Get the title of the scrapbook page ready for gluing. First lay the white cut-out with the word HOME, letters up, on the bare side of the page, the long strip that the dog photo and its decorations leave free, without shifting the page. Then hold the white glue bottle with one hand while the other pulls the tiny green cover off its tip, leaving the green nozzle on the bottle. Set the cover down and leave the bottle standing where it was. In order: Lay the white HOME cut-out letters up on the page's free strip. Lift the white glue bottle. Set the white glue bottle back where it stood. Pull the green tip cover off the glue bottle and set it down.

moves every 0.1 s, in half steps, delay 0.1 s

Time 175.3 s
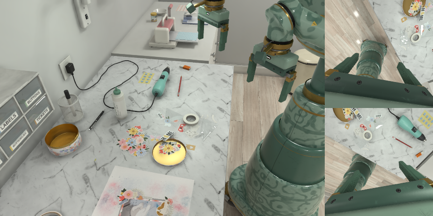C540 R541603464500600499448500585110e555528533 L573610400500600500449500586110e638572372

hold
R500502500 L500502500
R500510500e498508500 L500510500e500510500
R502522500e496518500 L502522500e500524500
R500532500e496530500 L502532500e500536500
R500540500e496538500 L500540500e500542500
R500548500e498544498 L500550500e500544498
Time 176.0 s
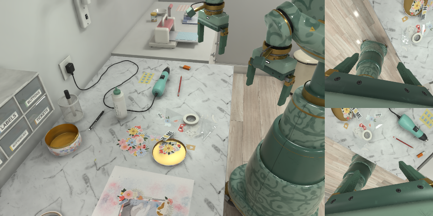C540 R541607464500600499448500585110e554532532 L573615400500600500449500586110e638576372

R502554500e498546498 L500554500e500544496
R502548500e498544498 L500548500e500544496
R500542500e496540500 L500542500e500544498
R500540500e496540500 L502542500e500544500
R500544500e496540498 L502544500e500544500
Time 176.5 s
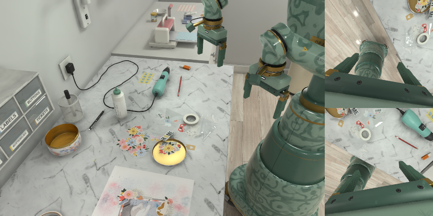C540 R542620464500600499448500585110e554543532 L573628400500600500449500586110e638588372

R500542500e496540498 L500542500e500544500
R500542500e496540498 L500542500e498544500
R502540500e496540500 L500540500e498544500
R500542500e496540500 L502542500e500544500
R500540500e496538500 L500540500e500544502
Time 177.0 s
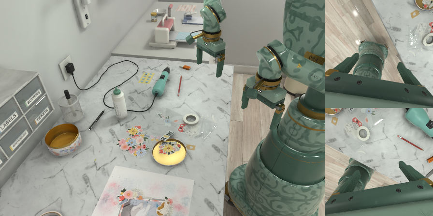C540 R542632464500600499448501585110e553554532 L573639400500600500449500586110e638599371

R500540500e496538498 L500542500e498544500
R502542500e494540498 L500542500e498544500
R500542500e494540498 L502542500e500546500
R500544500e494540498 L502544500e500546500
R500540500e494540498 L500542500e498546500
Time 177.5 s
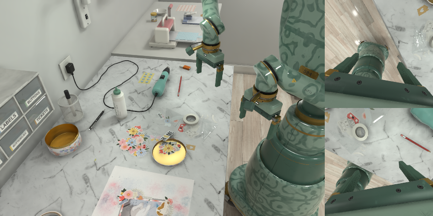C540 R541643464500600499448500585110e552564532 L573650400500600500449500586110e638611371

R502542500e494540500 L500542500e498546500
R502542500e494540498 L500542500e498546500
R500542500e494540498 L502542500e498546500
R500536500e492536501 L500536500e498546504
R500528500e492528501 L500528500e499544508
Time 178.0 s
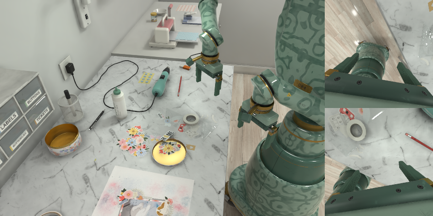C540 R541654464500600499448501585110e550574532 L573661400500600500449500586110e638623371

R500516500e494518500 L500516500e498528506
Le500512502
hold
hold
hold
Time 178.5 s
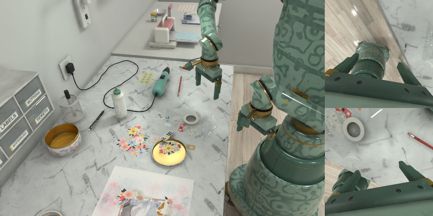C540 R541658464500600499448500585110e549578532 L573665400500600500449500586110e638629373

R500500498500500500460 L500500500500500500460
R491494493500506500460 L496494500502500500460
R481486483498514500460 L492486501504502502460e489496489
R468476470496522500460 L486474499506504502465e481494481
R459466461496528500460 L482466497508504501500e479494489
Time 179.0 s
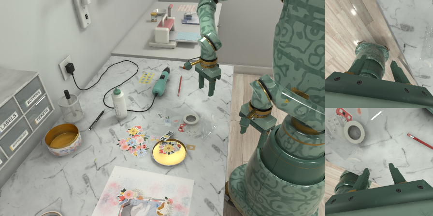C540 R540656462500600499452501588053e548579531 L572664400499600501449498586070e637629372

R453460453496532500471 L476456498510504503500e476494496
R449458451494536500500 L472448500512506503500e465488482
R447458449494536500500 L468442498512506503500e453482459
R445458450494536500500 L468440496514506503500e446474439
R447458449496536500500 L468442496514508505500e443468432
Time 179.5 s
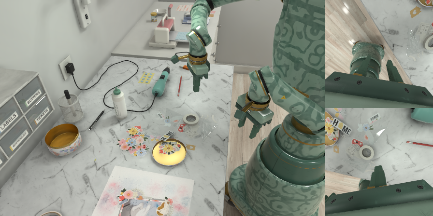C540 R527646451499600494479505598000e543583524 L566652400497599511453489588046e628626367

R447458449496538500500 L468442498514508503500e445460431
R447458449494536500500 L468440498514506503500e446454435
R447456451494536500500 L468438498516506503500e450452439
R447456451494536500500 L470440498516506503500e457454451
R447456449494536502500 L468440496514506505500
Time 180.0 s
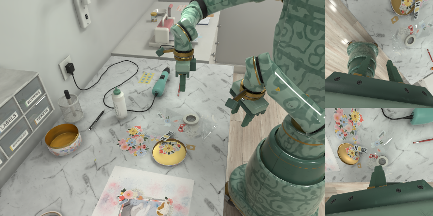C540 R513635438497600491513510599000e535586512 L557636400494597523460476588046e614616350

R447458451496536502500 L470442498514506505500
R449458451496536500500 L472446500514506503500
R451460453494534500500 L476454498512506503500
R455464459494530502500 L480462497508504503500
R466472470496524502500 L486472499506502502500e488490503
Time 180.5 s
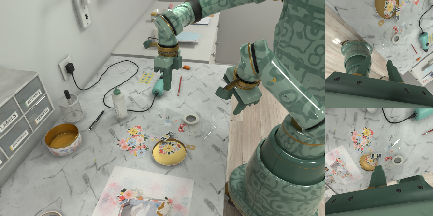C540 R499624425494599488544514589000e527584498 L550622399493593535466465587046e606607345

R477480481498516502500 L492480501504502502500
R489490491
R498496496
hold
hold
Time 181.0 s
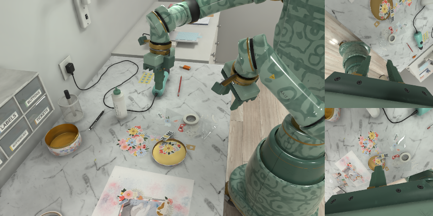C540 R493620420491599487554515583000e525582493 L547618399492592538468461586046e604605345

hold
R500506500e498502504 L500506500e494490476
R500518500e492504507 L500516500e489482451
R500532500500500498500e489510509 L500530498e484486439
R500542500e487520509 L498540498502500500500e484496443
R500550500e489528509 L500550500502500498500e485506451
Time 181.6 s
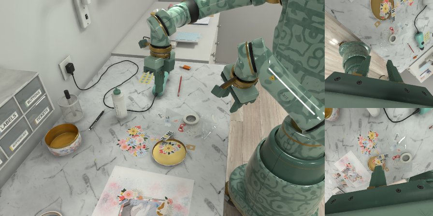C540 R493624420491599487554515583000e523583494 L547622399492592538468462587046e602603337

R500554500e490534507 L500554500e487512459
R500550502e490536505 L500550500e488516467
R502544500e490534505 L500542500e486520473
R502542500e488534505 L502540500e486522475
R500542500e488536503 L502542500e486524477
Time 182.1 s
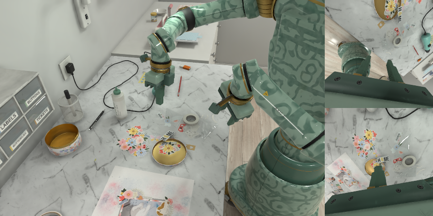C540 R493637420492599487554515583000e521591495 L547635399493592538467462586046e599607327

R500540500e488536503 L500540498e487524479
R502540500e488536503 L500540500e485524481
R502542502e488536503 L500542500e485526481
R500542502e488536503 L500542500e485526481
R500540500e488536503 L500540500e483524481
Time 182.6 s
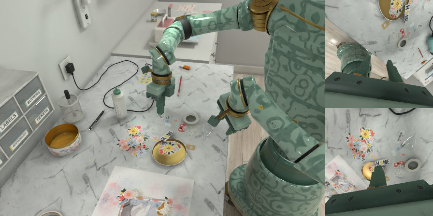C540 R493649420492599487554515583000e518601496 L547646399493592539467462586046e595613322

R500540500e488536503 L502540500e483524481
R502540500e488538503 L502542500e483524481
R502540500e488536503 L502540502e481522481
R502538500e488536503 L500538502e479518481
R500534502e486532503 L502534502e479514481
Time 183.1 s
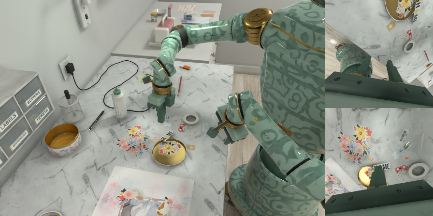C540 R493660420492599487554515583000e515610497 L547657399493592539467461586046e590619317

R500524502e486528503 L502526500e477506481
R502512500e490516503 L502514500500500502500e483492485
R502502500e496504502 Le491484491
R502498500500500502500
hold
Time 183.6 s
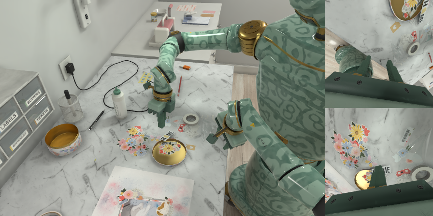C540 R493665420492599487554515583000e512616498 L547663399492592538468461586046e585619313

L500500500
hold
R502506502
R500522506500502498500
R499538508
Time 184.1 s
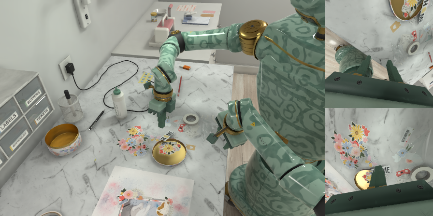C540 R493665420491599487554516583000e512616498 L547663399492592539468461586046e585619313

R498544506
R504536502 L496500500502500500500
R510520493 L486500499506502502500
R513508487498500500500 L470498498514506503500
R513502481 L452498497522510507500
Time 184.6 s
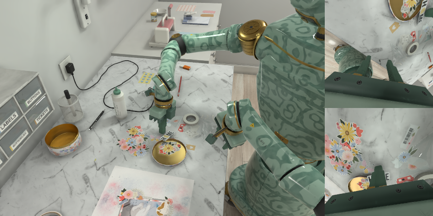C540 R494674421492599487555515582000e513620499 L546663399492591540468459586046e585620313

R513500479 L436496496529514510500
R511498479 L429496495531516510500
R511498481 L427496495533516510500
R507498488 L426494497533514510500
R504496494 L426494497533514512500
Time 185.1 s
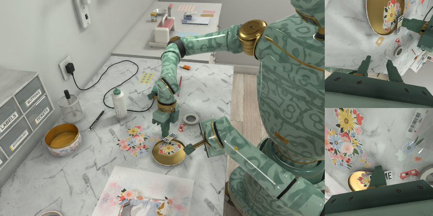C540 R497674416492599487555516582000e512621495 L530662398494578562482438576046e588630316

R498490504 L426492497533514512500
R499480516 L426494501531514510500
R502464536 L426494509525510508500
R507452552 L431496521516506507500
R514444563 L440496530
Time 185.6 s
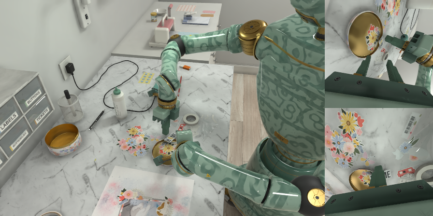C540 R497670418492599487555516582000e512618497 L510661398497558582496418557046e581634330

R516448563 L448498531502500502500
R513458551 L458498529
R508474532 L469498520
R505488514 L485498511
R502496504
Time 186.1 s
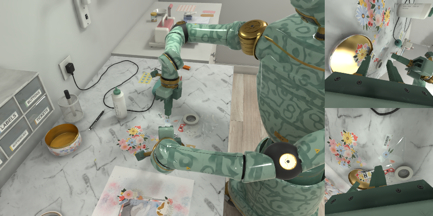C540 R500659432492599486555516582000e518610510 L498660404498554584498416554046e571625348

hold
hold
hold
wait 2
L502498500
hold
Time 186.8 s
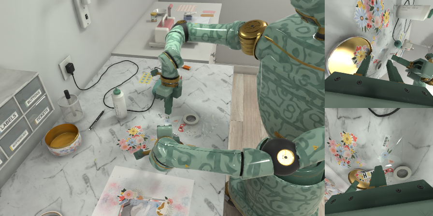C540 R500659432492599487555516582000e518610510 L497660405497554584498416554046e570624349

hold
L504508504500496500500
L509518507500492500500
L515528511500486500500
L517530515500484500500
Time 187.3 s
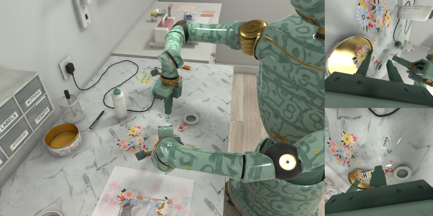C540 R500659432492599487555516582000e518610510 L498662405495554584496416554046e572627347

L511524519500488500500
L503512520500494500500
L499504520
L499502516
L501502510
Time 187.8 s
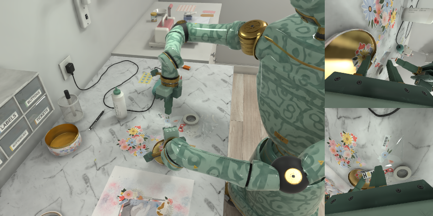C540 R500659432492599487555516582000e518610510 L500667410488555583492416554046e576635343

hold
hold
hold
hold
hold
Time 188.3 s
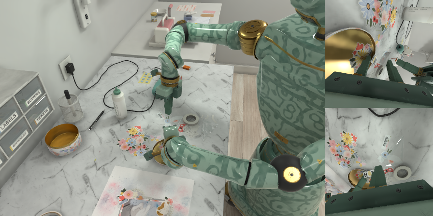C540 R500659432492599487555516582000e518610510 L500668411488555583492416554046e576635344

hold
L500498500500500500460
L500498500500500500460
L502498502500500500468
hold
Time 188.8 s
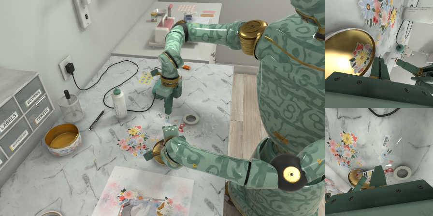C540 R500659432492599487555516582000e518610510 L500668411488555583492416554001e576634344

hold
hold
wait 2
L500486500500494500500
L498474498500486502500
L493470490500476502500
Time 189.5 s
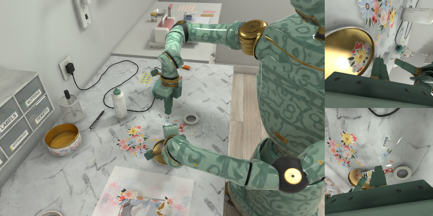C540 R500659432492599487555516582000e518610510 L500666411486554583490416554000e576635343

L491474485500470500500
L490480477500466500500
L490488473500464502500
L490494469502462502500
L490496467502462502500
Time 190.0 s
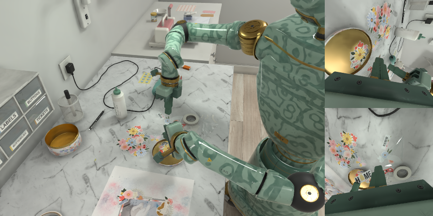C540 R500659432492599487555516582000e518610510 L497661406462554575476416549000e581637332

L490496467500462502500
L490496467500462502500e518498469
L490498467500462502500
L492498464500464502500
L492498464500464502500
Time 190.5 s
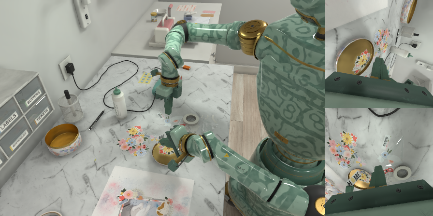C540 R500659432492599487555516582000e518610510 L494660398440553560463415539000e587638324

L492496464500462502500
L492498464502460500500
L492498462502460502500
L492498462500462502500
L492498464498462502500
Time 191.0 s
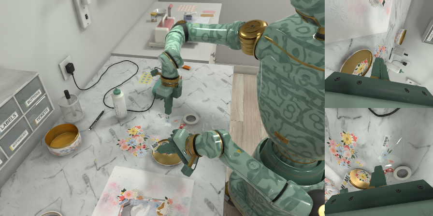C540 R500659432492599487555516582000e518610510 L492660387422552534453414522000e591645325

L494498464500462500500e506524528
L494498462500460500500e504522528
L496498462500460502500
L496498462500462502500e505530546
L496498462500462500500e506534560
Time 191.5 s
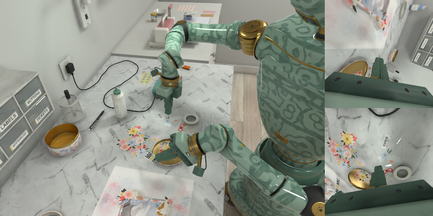C540 R500659432492599487555516582000e518610510 L490659377414551506449414504000e593651332

L498500464498460500500e505534570
L498504466498460500500e505530574
L498504466500462502500e505524574
L500510472500464502500e503518570
L503518478498466500500
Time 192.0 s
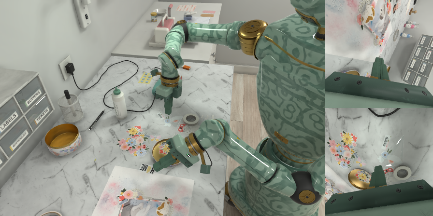C540 R500659432492599487555516582000e518610510 L489660368416550477452413486000e595659348

L503522488498474500500
L502518496500484500500
L502510500500492500500
hold
hold
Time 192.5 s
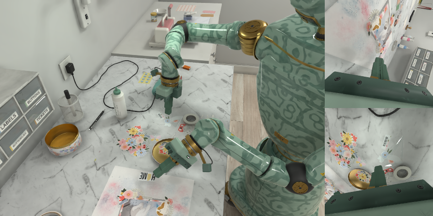C540 R500659432492599487555516582000e518610510 L489664365421550463455413479000e595660357

hold
L500508498500498500500
L498514496
L498516494500498498500
L498512494
L500508496
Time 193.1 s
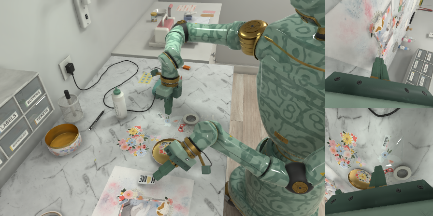C540 R500659432492599487555516582000e518610510 L488666365422550462455413478000e595661357

hold
hold
hold
R498498502500498502540 L502498500500500500540
R494496504502496506540 L502498500500500500540
R490496507503494508540 L500498500500500500540
